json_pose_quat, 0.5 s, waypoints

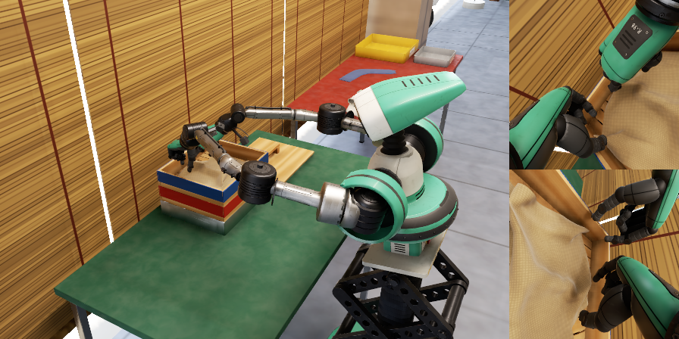R 755 -15 182, 44 -19 -88, 44 90 3, 35, tips 15 12 124, 15 82 125, 6 43 74, -10 41 66, -22 39 59. L 736 107 212, 8 -3 -100, -90 42 -8, 22, tips 15 -21 124, 15 -73 125, 6 -43 74, -10 -40 66, -22 -39 60. Base. Camera -245 1289 1095, 44 -74 -51, -86 -51 -1
{"right": {"position": [0.755, -0.015, 0.182], "rotation": [0.242, 0.224, 0.943, -0.044], "gripper": 0.035, "thumb": [0.015, 0.012, 0.124], "index": [0.015, 0.082, 0.125], "middle": [0.006, 0.043, 0.074], "ring": [-0.010, 0.041, 0.066], "little": [-0.022, 0.039, 0.059]}, "left": {"position": [0.736, 0.107, 0.212], "rotation": [0.025, -0.538, 0.842, -0.034], "gripper": 0.022, "thumb": [0.015, -0.021, 0.124], "index": [0.015, -0.073, 0.125], "middle": [0.006, -0.043, 0.074], "ring": [-0.010, -0.040, 0.066], "little": [-0.022, -0.039, 0.060]}, "base": [0.000, 0.000, 0.000]}

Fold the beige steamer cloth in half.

{"right": {"position": [0.757, -0.010, 0.144], "rotation": [0.251, 0.198, 0.946, -0.050], "index": [0.016, 0.082, 0.125], "middle": [0.006, 0.043, 0.075], "little": [-0.021, 0.039, 0.059]}, "left": {"position": [0.736, 0.107, 0.211], "little": [-0.021, -0.039, 0.060]}, "base": [0.000, 0.000, 0.001]}
